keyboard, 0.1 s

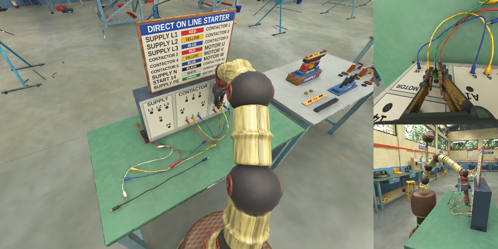R 208 653 802, 9 96 26, -85 21 -48, 12. Base. Head -25 46. Camera 803, 0 72 69, 100 0 0

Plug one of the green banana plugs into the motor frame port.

> a1 w1 x5
